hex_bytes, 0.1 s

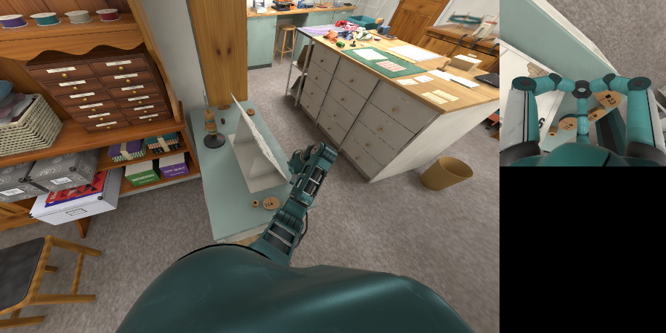R 213 640 428, 1 100 -1, 44 -2 -90, 25, tips 0 -22 136, 18 10 136, -17 10 136. Base. Head -24 52. Camera 1462, 0 79 61, 100 0 0

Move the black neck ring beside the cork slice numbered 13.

80280283A800800800EE380080080080080080D8008007F4800800800800800
